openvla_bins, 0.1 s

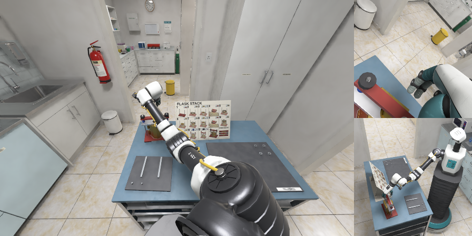R -158 -51 805, 1 78 62, -27 -59 76, 40, tips 15 19 124, 23 74 125, 6 74 125, -10 41 66, -22 39 59. Base. Head -51 38. Camera 1558, 0 -79 -62

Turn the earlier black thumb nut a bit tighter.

134 127 129 128 116 121 106 128 128 128 128 128 128 128 128 128 128 128 128 128 128 128 128 128 128 128 128
